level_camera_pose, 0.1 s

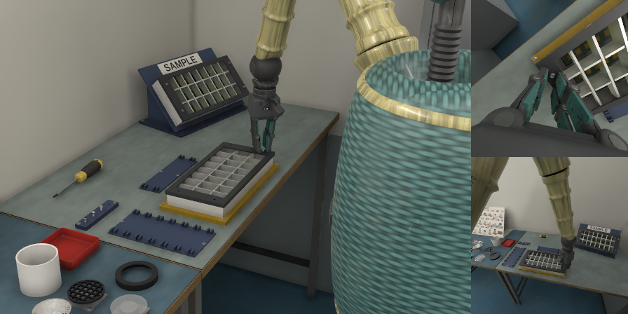R 89 718 1652, -1 100 3, -97 0 -25, 18. Base. Camera 790, 1 42 91, 100 -2 0
R522680663499600503403500475018 B500500500

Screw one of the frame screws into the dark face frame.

R521680662498600502427500432018
